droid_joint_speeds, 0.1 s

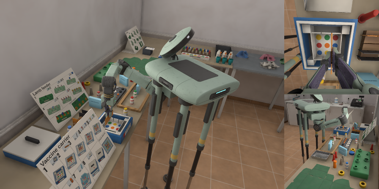R joints -30 111 -73 110 -64 97 15, 229 427 125, 0 0 -100, 77 64 0, 2. Torso joints 600. Base. Camera -730 871 949, 68 -50 -53, -55 -83 7

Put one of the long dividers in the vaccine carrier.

[-0.01, -0.01, -0.02, 0.00, -0.02, -0.01, 0.00, 1.00, 0.000, 0.000, 0.000, 0.00]
